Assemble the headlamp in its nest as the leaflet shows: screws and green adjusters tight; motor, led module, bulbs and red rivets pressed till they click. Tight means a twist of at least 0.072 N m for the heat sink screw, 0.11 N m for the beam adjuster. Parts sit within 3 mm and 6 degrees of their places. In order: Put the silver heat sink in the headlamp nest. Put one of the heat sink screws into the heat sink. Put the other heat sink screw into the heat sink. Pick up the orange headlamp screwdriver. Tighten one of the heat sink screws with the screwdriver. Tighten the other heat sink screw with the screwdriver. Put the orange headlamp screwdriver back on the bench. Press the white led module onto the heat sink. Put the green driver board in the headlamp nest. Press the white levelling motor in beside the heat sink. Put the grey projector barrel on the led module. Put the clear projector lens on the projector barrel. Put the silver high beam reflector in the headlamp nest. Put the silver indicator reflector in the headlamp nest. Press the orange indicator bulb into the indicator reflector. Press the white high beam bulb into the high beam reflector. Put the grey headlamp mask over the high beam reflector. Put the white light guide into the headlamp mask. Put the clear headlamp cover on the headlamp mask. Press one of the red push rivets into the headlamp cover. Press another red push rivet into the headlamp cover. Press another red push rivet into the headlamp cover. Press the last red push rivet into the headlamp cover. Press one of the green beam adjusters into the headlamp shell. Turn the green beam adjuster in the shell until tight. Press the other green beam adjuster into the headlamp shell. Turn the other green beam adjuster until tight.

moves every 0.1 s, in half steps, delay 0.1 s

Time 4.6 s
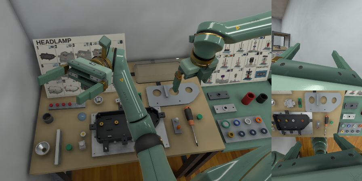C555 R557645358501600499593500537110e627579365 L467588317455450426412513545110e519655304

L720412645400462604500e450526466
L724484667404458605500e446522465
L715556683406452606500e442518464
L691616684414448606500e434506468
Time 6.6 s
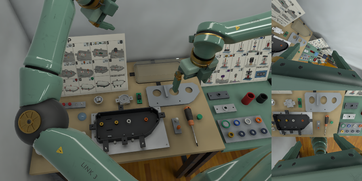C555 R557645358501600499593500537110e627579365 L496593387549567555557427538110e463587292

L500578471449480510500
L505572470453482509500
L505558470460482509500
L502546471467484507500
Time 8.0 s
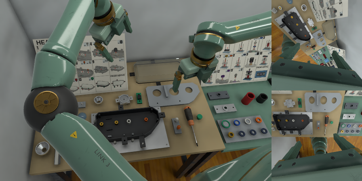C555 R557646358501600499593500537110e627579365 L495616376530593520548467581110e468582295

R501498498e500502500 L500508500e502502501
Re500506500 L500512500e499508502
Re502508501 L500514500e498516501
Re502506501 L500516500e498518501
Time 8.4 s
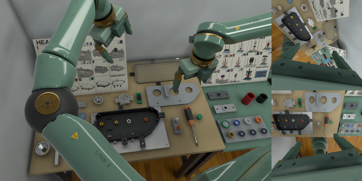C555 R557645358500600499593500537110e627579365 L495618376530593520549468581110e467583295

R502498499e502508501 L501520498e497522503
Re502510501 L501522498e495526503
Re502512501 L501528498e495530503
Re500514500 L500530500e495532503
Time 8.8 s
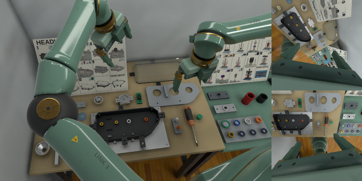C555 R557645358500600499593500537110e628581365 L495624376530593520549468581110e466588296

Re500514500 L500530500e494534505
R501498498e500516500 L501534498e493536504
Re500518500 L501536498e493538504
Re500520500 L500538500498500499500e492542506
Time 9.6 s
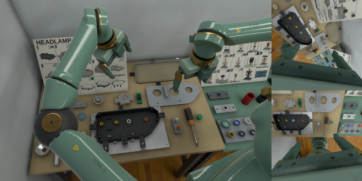C555 R557645358500600499593500537110e628589365 L495640376530594519548468581110e463605297

Re500518500 L500538500e489542503
Re500518500 L500536500e491540503
Re499516498 L501532498e491536503
R502500499e498520499 L501536498e489542503
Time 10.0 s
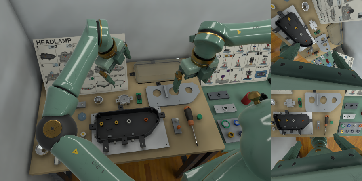C555 R557645358500600499593500537110e628593365 L495650376530594519548468581110e460615298

Re498520499 L501538498e488542505
Re498520499 L502538501e488542505
R501500498e496522499 L502538501e488544505
Re496522499 L501540498e488546505
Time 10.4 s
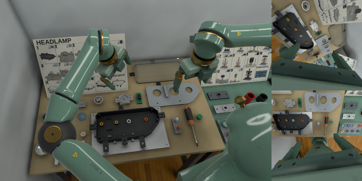C555 R557645358500600499593500537110e628597365 L495658377530594519548468581110e458623299

Re496522499 L501542498e486548504
R501500498e496522499 L501540498e488546507
Re494522498 L501536498e488544507
Re494522498 L500536500e488544507
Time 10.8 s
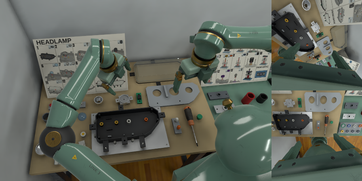C555 R557645358500600499593500537110e628602365 L495667376530594519548468581110e455633300

R501500498e494522498 L500534500e489542507
Re495520496 L502530499e489542507
R501500498e495520496 L503528497e489538507
Re494516498 L501524498e490532505
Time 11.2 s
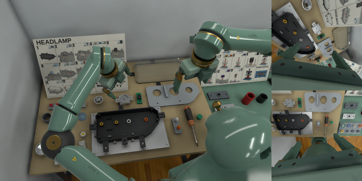C555 R557645358500600499593500537110e627607364 L495674376530594519548468581110e453642301

Re496512499 L501522498e493528504
R501502498e496512499 L501520498e493524504
Re496512499 L501518498e494522505
L500514500e495518503
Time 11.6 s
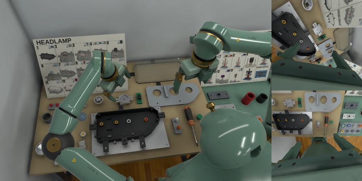C555 R557645358500600499593500537110e626610364 L495679376530594519548468581110e451648302

L501508498502500501500e496514501
L503504497e498510501
hold
hold
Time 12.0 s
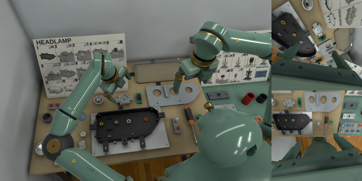C555 R557645358500600499593500537110e626611363 L495680376530593520549467581110e450651303

R508518500500500500460 L501510504499498502460
R515538500500502500460 L502520509499492504460
R522558504500504500460 L504530516497482510476
R528574504500508500469 L503536520495472515500
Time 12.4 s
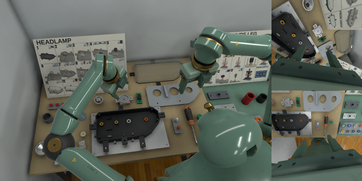C555 R559651358500600499593500536056e627613366 L495683377527594520545469584068e450652303

R534594504500512500500 L502542521492462521500
R540608506500514500500 L501546523489454524500
R544616507500514500500 L501552525486448525500
R542616506500514500500 L501554523482446524500
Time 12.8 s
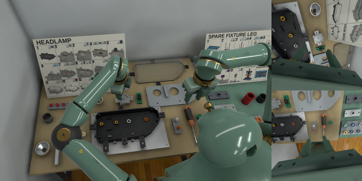C555 R568676359501600500596500526039e637628376 L496695383503599516517483597068e457652313

R541616504500514500500 L503552520483450522500
R541614504500514500500 L504546516484454518500
R534602504500514500500 L505540512485462514500
R529588502500510500500 L505536510486470511500
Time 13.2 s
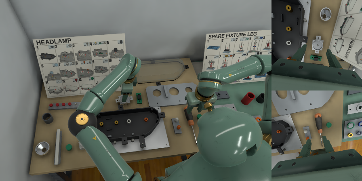C555 R575698360501600499598499517039e643639381 L496705387487599503487495599068e465652322

R521572500500506500500 L502532507492482506500
R515556500 L501526504498492501500
R506540500502502501500 L500520500
R502526501 L500512500
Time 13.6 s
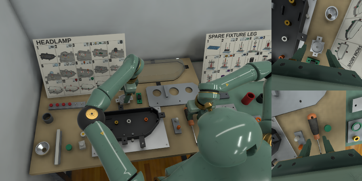C555 R579713360501600499599499513039e647648384 L497711388484599495475500597068e471655327

L500506500
R501502498
hold
hold
L501498498
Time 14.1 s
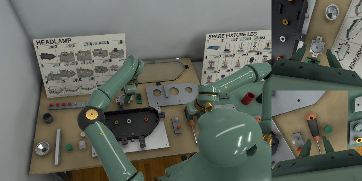C555 R580716360500600500599500513039e647650384 L497713388484599496476500597068e471656327

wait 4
L501498498
hold
hold
L502512501499502502500
L501524502499504502500
L501532504
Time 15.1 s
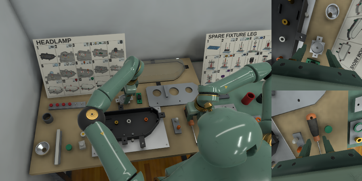C555 R580716360500600500599500513039e647650384 L497715389483598496477500597068e471656327

L501534502
L502528501
L500518500
hold
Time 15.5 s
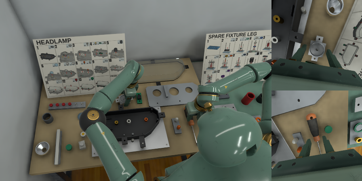C555 R579716360500600500599500513039e647650384 L497721389483598496477500597068e471660328

L501502498500502500500
hold
hold
L501498498500500500460
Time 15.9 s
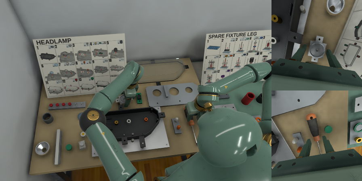C555 R580716360500600500599500513039e647650384 L497722389483598496478500598068e471661328

L501498498500500500460
L500498500500500500460
L500498500500500500490
L501496498500500500490
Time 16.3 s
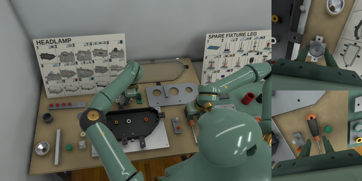C555 R579716360500600500599500513039e647650384 L497722389483598496478500598052e471661328

L501482498500500500490
L501462498
L500440494
L494428484
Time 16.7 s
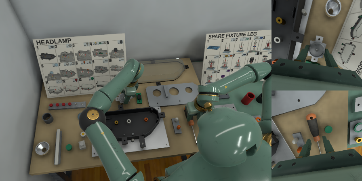C555 R579716360501600500599500513039e647650384 L497717389483598496478500598052e471659328

L479440452500502500500
L462456418500506500500
L451474398500508500500
L452488396498506499500
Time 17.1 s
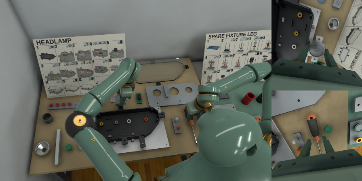C555 R579716360500600500599500513039e647650384 L491705377482598498481499598052e463651320

L457502406498506499500
L463512420498506499500
L473522442
L482530461
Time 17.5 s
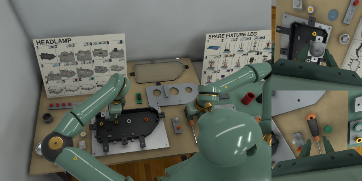C555 R579716360500600500599500513039e647650384 L482706358483598498486499599052e450651302

L491530481
L498522493
L502510499
L502502501500502500500
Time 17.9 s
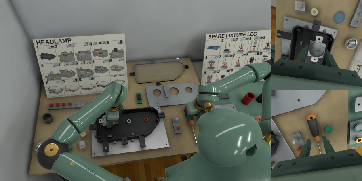C555 R579716360500600500599500513039e647650384 L480712354483598497486500599052e447655298

L500498500
hold
L501498498
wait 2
L499500498501500490500
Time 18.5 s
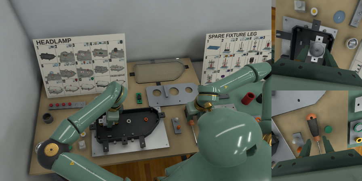C555 R579716360500600500599500513039e647650384 L480712354483598498486500599052e447655298

L499504498504502480500
L499508496503500484500
L501508498
L500506500501500498500
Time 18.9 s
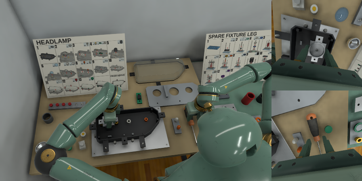C555 R579716360501600500599499513039e647650384 L480713354492600499487500599052e444658294

L500504500
L499502498
L497500497499500502500
L498502499499500504500
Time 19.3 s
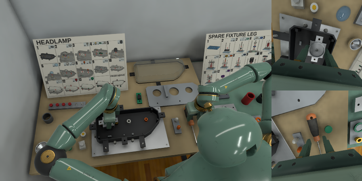C555 R579716360501600500599499513039e647650384 L480715354493600499487500599052e444659294

L500504500500500508500
L502508499498500512500
L502510499498500514500
L502510501499500510500
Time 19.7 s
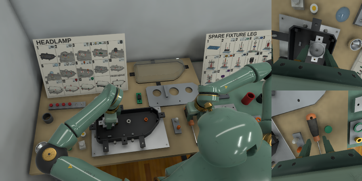C555 R580716360500600500599500513039e647650384 L480716354487599498487500599052e445658296

L502508499
L502504499499500502500
L501502498
hold
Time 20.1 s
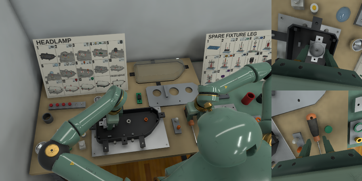C555 R579716360501600500599499513039e647650384 L480718354482598498487500599052e446658298

hold
L500500500500500500515
L500500500500500500507
hold
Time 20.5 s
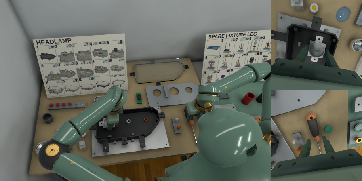C555 R579716360500600500599500513039e647650384 L480718354482598498487500599067e446658298

hold
L501496498
L501480498
L498464501
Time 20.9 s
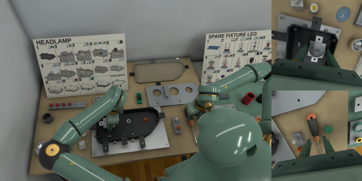C555 R579716360501600500599499513039e647650384 L480717354482598498487500599059e446658298

L481456513501500496500
L460456528500502494500
L437464544501502490500
L418472557502502488500
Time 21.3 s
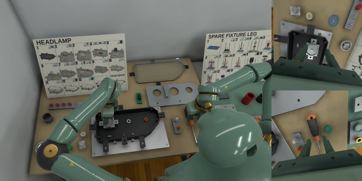C555 R579716360500600500599500513039e647650384 L474709359486599498488500599059e446654297

L410480563502502488500
L410488563503502488500
L418496557503502488500
L431504548503500490500
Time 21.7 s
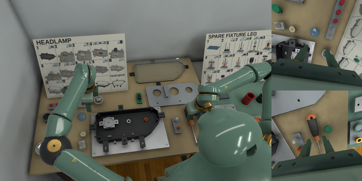C555 R579716360501600500599499513039e647650384 L455705373496600499489501599059e448653300

L449516537
L463526525502500499500
L480526511
L494522505
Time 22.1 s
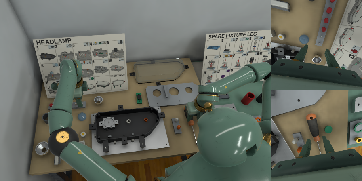C555 R579716360501600500599499513039e647650384 L445709380500600500489500599059e452656307

L500512500
hold
hold
hold
hold
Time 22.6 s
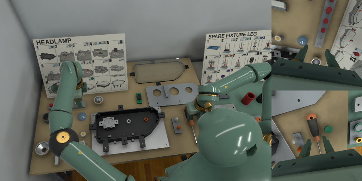C555 R579716360500600500599500513039e647650384 L444711380500600500489500599059e452658308

L501512502500500500460
L502526507
L502536509
L500536508
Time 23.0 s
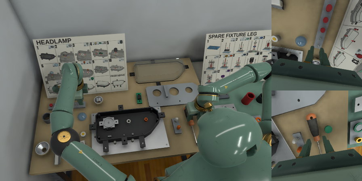C555 R579716360500600500599500513039e647650384 L445715381500600500489500599019e452659308

L501530504
L502520501500502500500
L500510500
L500502500500500500500
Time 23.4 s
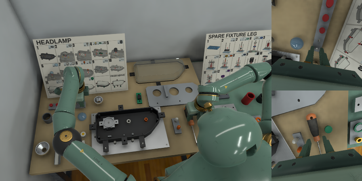C555 R579716360500600500599500513039e647650384 L445721382500600500490500599019e453663310

L501498498
hold
L501498498500500500481
hold
hold
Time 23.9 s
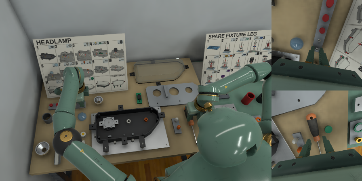C555 R579716360500600500599500513039e647650384 L445721382500600500489500599008e453663310

hold
L501496498
L502484499
L506468495
L523458486
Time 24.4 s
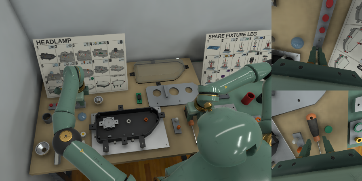C555 R579716360501600500599499513039e647650384 L445719382500600500489500599008e453662310

L543456475500498500500
L563460463
L581464453
L591470446498498499500
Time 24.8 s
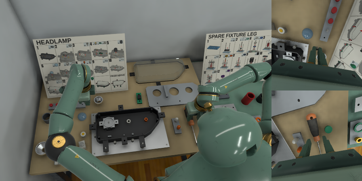C555 R579716360500600500599500513039e647650384 L456711376499600501489499599008e450658304

L596474443
L596480445499498498500
L589484447
L579492453498498499500
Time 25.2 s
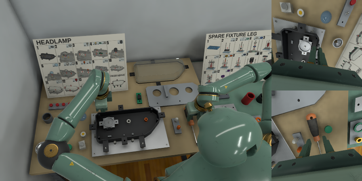C555 R580716360500600500599500513039e647650384 L476705364500600500487499599008e447655298

L568502460
L550518471
L532526483
L515526490
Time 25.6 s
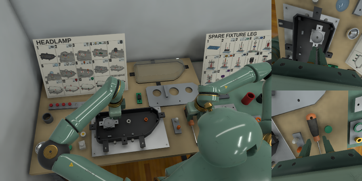C555 R580716360500600500599500513039e647650384 L488707356499600500486500599008e446656298

L506518495
L502510499
hold
L500500500
